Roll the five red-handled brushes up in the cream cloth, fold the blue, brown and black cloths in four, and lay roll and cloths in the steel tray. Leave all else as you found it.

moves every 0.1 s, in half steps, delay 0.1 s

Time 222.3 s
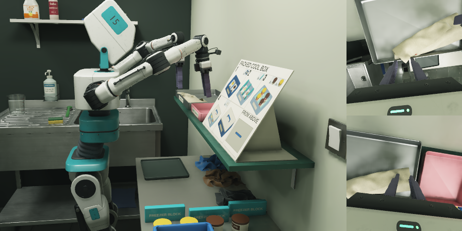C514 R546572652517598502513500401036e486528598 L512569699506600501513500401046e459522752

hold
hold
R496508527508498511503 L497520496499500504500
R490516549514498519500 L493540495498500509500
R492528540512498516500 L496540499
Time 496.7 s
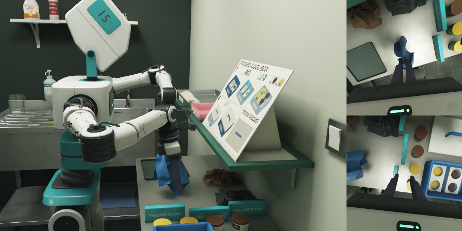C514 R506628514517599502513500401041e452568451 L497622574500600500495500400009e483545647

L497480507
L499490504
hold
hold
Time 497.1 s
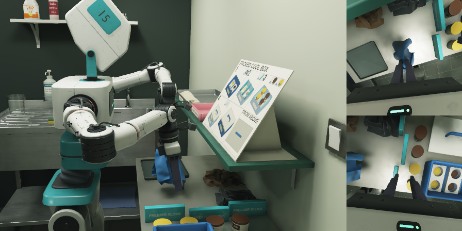C514 R506628514517599502513500401041e452568451 L496620575500600500495500400009e483543648

hold
hold
hold
hold
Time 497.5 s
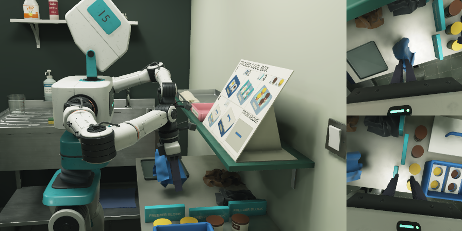C514 R506628514517599502513500401041e452568451 L496620575500600500495500400009e483543648

hold
hold
hold
hold
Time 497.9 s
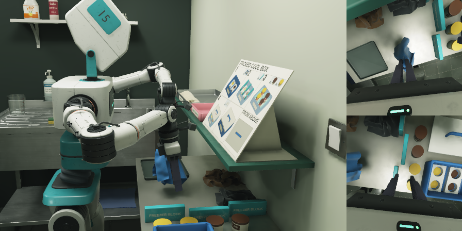C514 R506628514517599502513500401041e452568451 L496620575500600500495500400009e483543648

hold
hold
hold
hold
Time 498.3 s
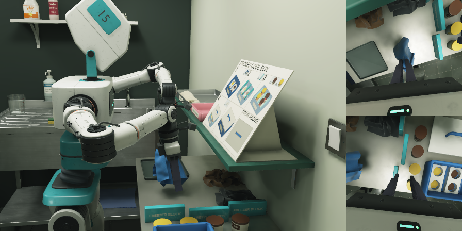C514 R506628514517599502513500401041e452568451 L496620575500600500495500400009e483543648

hold
hold
hold
hold
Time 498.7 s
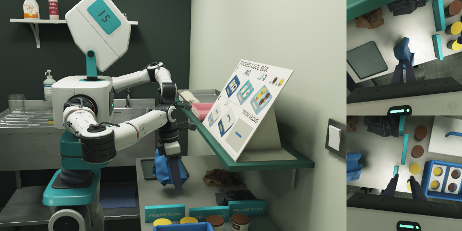C514 R506628514517599502513500401041e452568451 L496620575500600500495500400009e483543648

hold
hold
hold
hold
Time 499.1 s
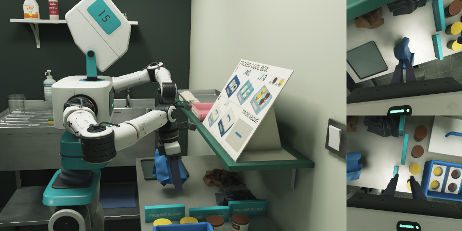C514 R506628514517599502513500401041e452568451 L496620575500600500495500400009e483543648

hold
hold
hold
hold
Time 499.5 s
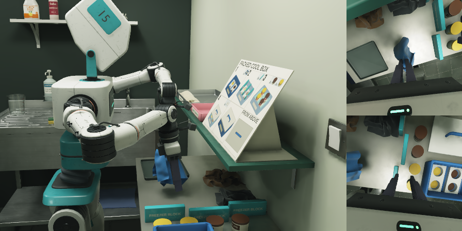C514 R506628514517599502513500401041e452568451 L496620575500600500495500400009e483543648

hold
hold
hold
hold
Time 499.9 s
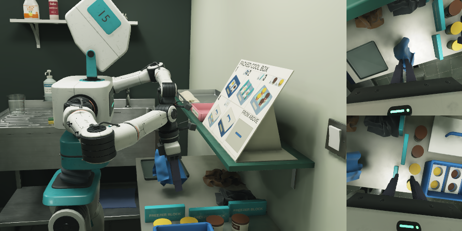C514 R506628514517599502513500401041e452568451 L496620575500600500495500400009e483543648

hold
hold
L500510490488498501500
L501520477473496499500
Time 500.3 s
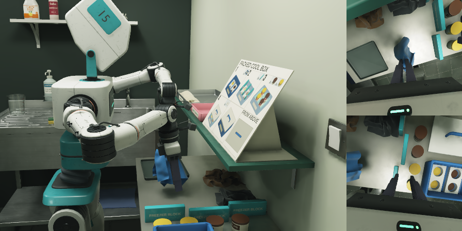C514 R506628514517599502513500401041e452568451 L496620574500600499495499400009e483543648

L502528471467496501500
L502532469468498503500
L501536473470498502500
L501538484469496500500
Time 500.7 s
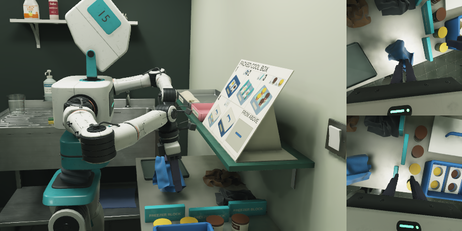C514 R506628514517599503513500401041e452568451 L497626568499597476498476403010e483551657

L500542502473496499500
L498546521480496500500
L498550537482496500500
L497550544482496500500
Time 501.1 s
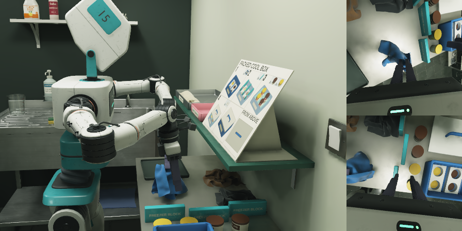C514 R506628514517599503513500401041e452568451 L497637571501590457501457410010e480564672

L497546544484496501500
L498542541488498501500
L500540539490498500500e469526547
L500538537488498501500e467524546
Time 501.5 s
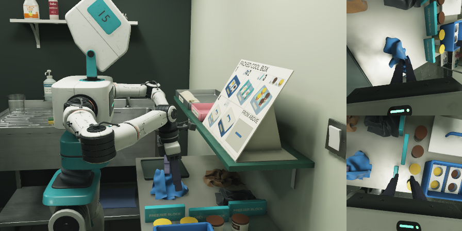C514 R506628514517599503513500401041e452568451 L496646579502586449503449414010e474570683

L498538537487498499500
L498536539489498498500
L499534545490500500500
L498536549490500500500
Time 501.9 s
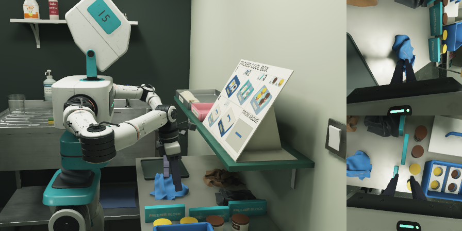C514 R506628514517599503513500401041e452568451 L496654588503581441503441419010e466576692

L499536551492500500500
L498532549492500500500
L498524539492500500500
L499518527492500500500
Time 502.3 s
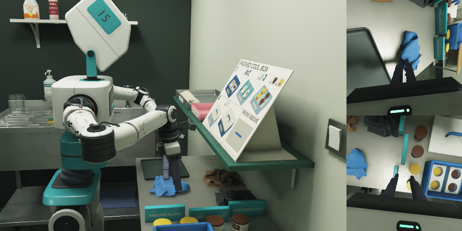C514 R506628514517599503513500401041e452568451 L495661599503576436503435424010e457582700

L501508514
L501502504498500500500
L500500500
hold
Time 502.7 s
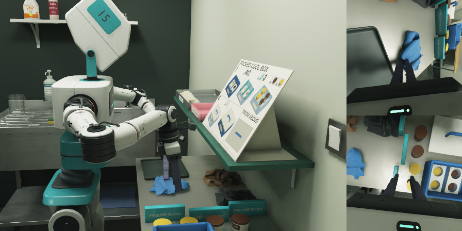C514 R506628514517599502513500401041e452568451 L495663601503574433503433426010e453584703

hold
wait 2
R493506516500504500500
R487512535498508500497
R482516549498508502500
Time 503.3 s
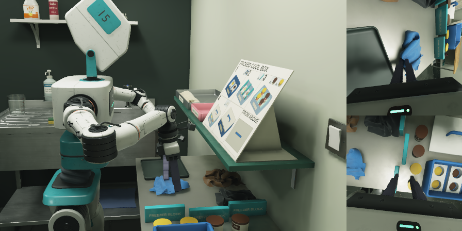C514 R505629517517599502510500401041e453568451 L495663601503574433503433426010e453584703

R479518555501508504500
R475522558501510504500
R476522562500510502500
R478524562500508502500
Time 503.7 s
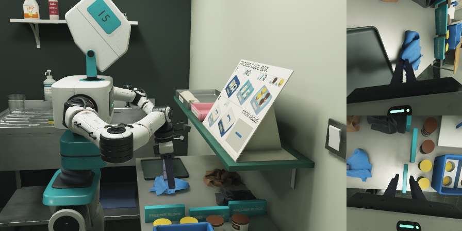C514 R500634529515599500503500400038e463570457 L495663601503574433503433426010e453584703

R478526560500508502500
R478528562500508502500
R479530564501508504497
R479536566501508504500
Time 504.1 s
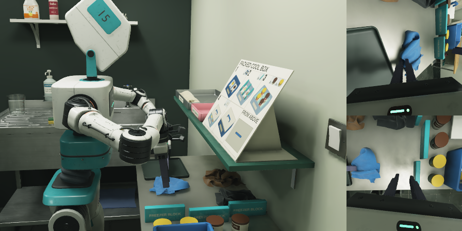C514 R495640544513599499496499400038e477576470 L495663601503574433503433426010e453584703

R481540567503508504500
R481540563503508504500
R483534555501508504500
R486526542501508504500
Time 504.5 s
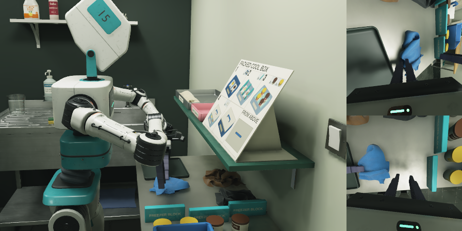C514 R491649558510600499490500401035e485583483 L495663601503574433503433426010e453584703

R492518528500506502500
R497508513500504502500
hold
hold
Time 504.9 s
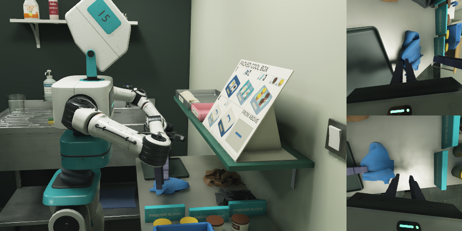C514 R489651561508600498487499401035e487585487 L495663601503574433503433426010e453584703

R500500500
hold
hold
R498506509502514502500
R493512518503528504497
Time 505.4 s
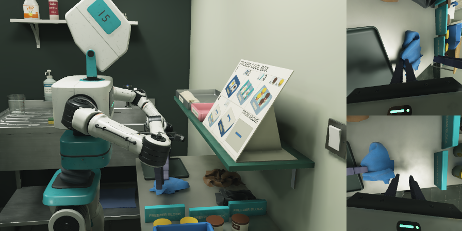C514 R489651562508600499485500401035e487585487 L495663601503574433503433426010e453584703

R491518526501534506500
R490520531501536506500
R490522531503534504500
R490524529503534504500
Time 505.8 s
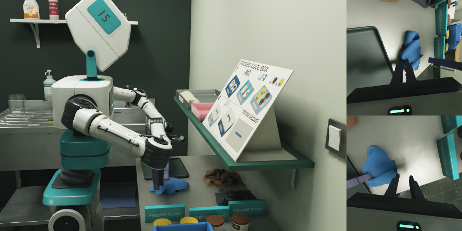C514 R487655567504600498460500408035e488589493 L495663601503574433503433426010e453584703

R492522522503534505500
R495520515503532505500
R498520509503520504500
R498522502
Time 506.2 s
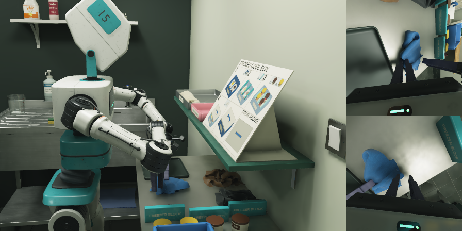C514 R486660572500600500439500421032e488595497 L495663601503574433503433426010e453584703

R500522500
R500520500
R500518500500500500497
R500518502
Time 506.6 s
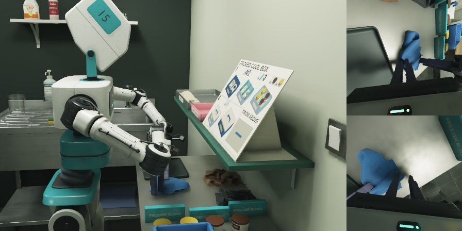C514 R486664572499600500439500421032e487596496 L495663601503574433503433426010e453584703

R500514502
R500508500
hold
hold
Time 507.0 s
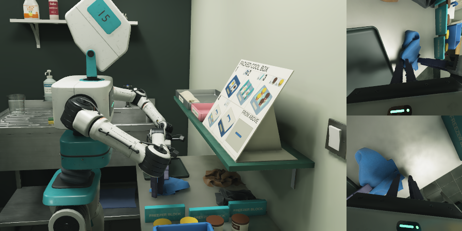C514 R486667572500600500439500421029e486597497 L495663601503574433503433426010e453584703

R498504498500500500496
hold
R500504500498500500496
hold
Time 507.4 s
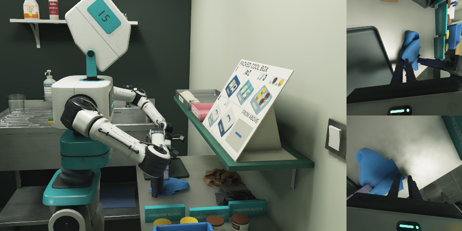C514 R486667572500600501439501421021e486597496 L495663601503574433503433426010e453584703

R502502502498500500496
R503502504
R503504504500500500496
R505504503
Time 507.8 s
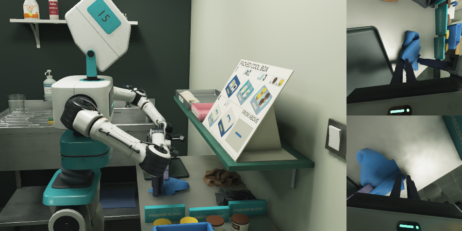C514 R486667573500600500439500421013e487597498 L495663601503574433503433426010e453584703

R505502503500500500497
R505504505
R505504505498500500497
R505502503
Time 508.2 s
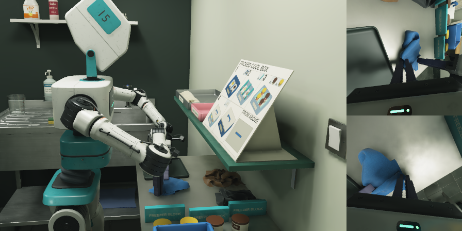C514 R487667574500600501439501421003e487597498 L495663601503574433503433426010e453584703

R502504502500500500505
R502504502
hold
R500504500500500500495
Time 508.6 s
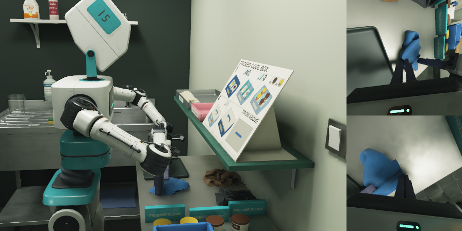C514 R488667575500600500439500421004e487597499 L495663601503574433503433426010e453584703

hold
R502504500
hold
hold
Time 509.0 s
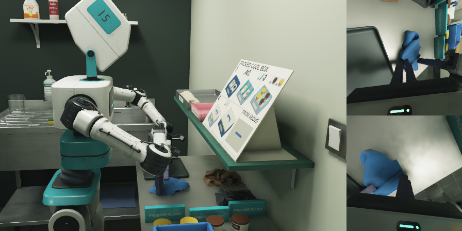C514 R488667575500600501439501421000e487597499 L495663601503574433503433426010e453584703

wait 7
R500498498
R500492498
R502486498
R502480498500498500513
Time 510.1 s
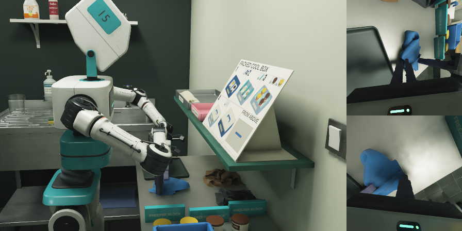C514 R488666574500600500439500421000e487597499 L495663601503574433503433426010e453584703

R501478496500488500500
R501476496498476500525
R503476493498470500500
R502476491500468500526
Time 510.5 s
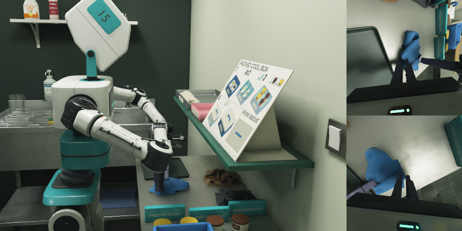C514 R488661574500600500449500414023e488594498 L495663601503574433503433426010e453584703

R502480491500470500500
R503486495500472500500
R502494498500482502500
hold
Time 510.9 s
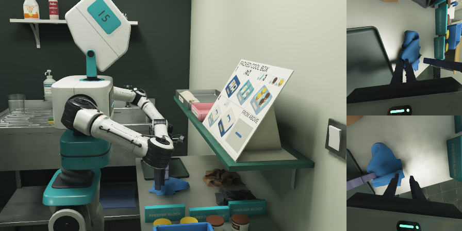C514 R489657572500600500470500405038e489590497 L495663601503574433503433426010e453584703

hold
hold
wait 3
R500500500500514498500
R500500500500528498500
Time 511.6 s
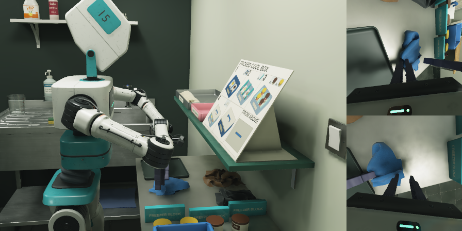C514 R489657572500600500470500405038e489590497 L495663601503574433503433426010e453584703

R498502500502532498500
R498502500502532500500
R498502500502534500500
R500502500502534498500
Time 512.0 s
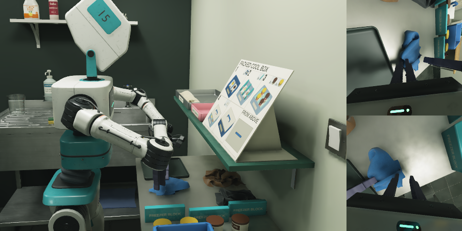C514 R489657572501600501449501414038e489592496 L495663601503574433503433426010e453584703

R500502500502534498500
R500502500502532498500
R498502498500532500500
R498502498500534500500
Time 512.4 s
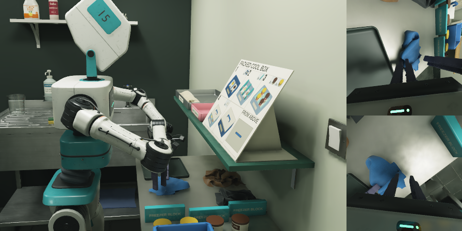C514 R488657572503600502429503430038e488593496 L495663601503574433503433426010e453584703

R500502500502534498500
R500502500502532498500
R498504500502532498500
R498504500502532498500
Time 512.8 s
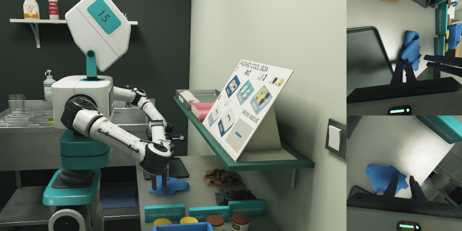C514 R488658572504600501414504450038e487595496 L495663601503574433503433426010e453584703

R500504500502532500500
R500504500502532500500
R500504500500534498500
R498504500500530498500
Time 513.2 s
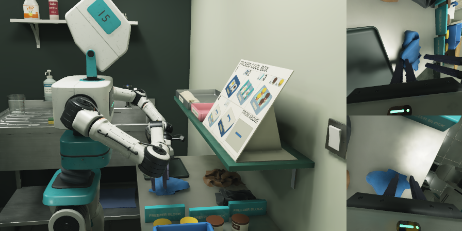C514 R488659572505600501403505476038e486598496 L495663601503574433503433426010e453584703

R500508500502518500500
R500514500
R500518500
R500522500
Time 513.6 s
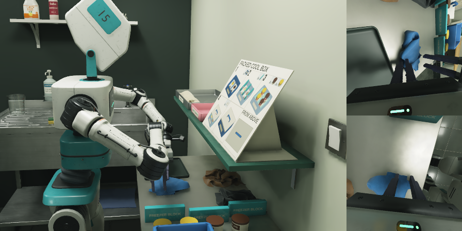C514 R488661572506600501401506487038e485600496 L495663601503574433503433426010e453584703

R500524500
R500522500
R500516500
R500512502
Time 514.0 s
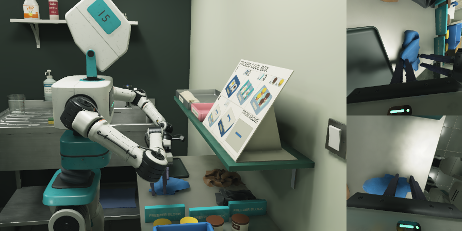C514 R488666572506600501401506487038e484602496 L495663601503574433503433426010e453584703

hold
R500502500500500500495
hold
R500502500498500502490
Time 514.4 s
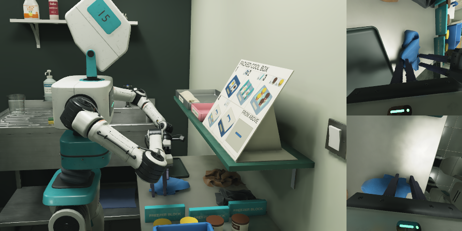C514 R488667572506600501401506487038e484602496 L495663601503574433503433426010e453584703

hold
R500500500500500502489
R498502498
R498502498498500502495
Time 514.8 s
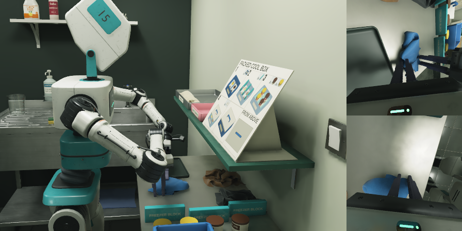C514 R488667572505600501401505487024e484602496 L495663601503574433503433426010e453584703

hold
R500502500498500502495
hold
R498502500501500504495
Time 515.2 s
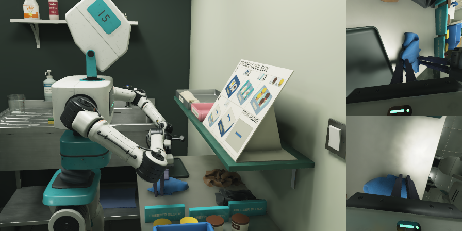C514 R488667572503600500401504487015e484602497 L495663601503574433503433426010e453584703

hold
R498504498498500502497
R498504498498500502500
R498502498498500502495
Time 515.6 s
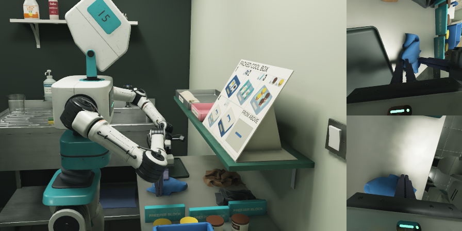C514 R488667572502600500401502487002e484602497 L495663601503574433503433426010e453584703

R498504498499500504500
hold
hold
R500504500
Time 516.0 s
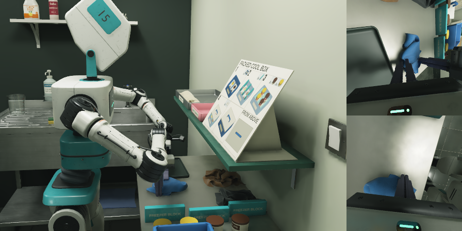C514 R488667572500600500401500487002e484602497 L495663601503574433503433426010e453584703

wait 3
R502492500
R504482499
R508470500
R511464502
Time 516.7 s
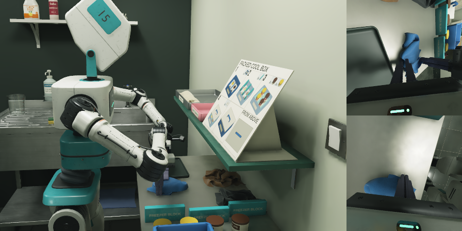C514 R488664572500600500401500487002e485600497 L495663601503574433503433426010e453584703

R511462502
R509466502
R506474501
R504484499
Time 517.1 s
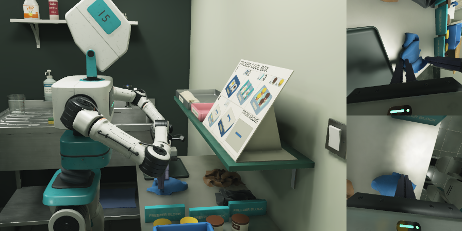C514 R490657572500600500401500487002e487597498 L495663601503574433503433426010e453584703

R502492500
hold
hold
hold
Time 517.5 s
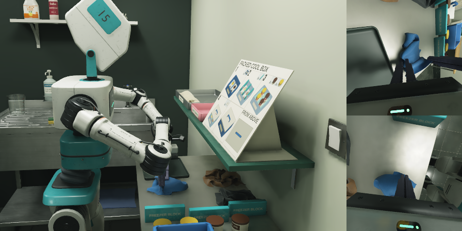C514 R491655572500600500401500487002e487596498 L495663601503574433503433426010e453584703

hold
R509488502500490500500
R520476506500480500500
R526468507500478500500
R528466508500478500500
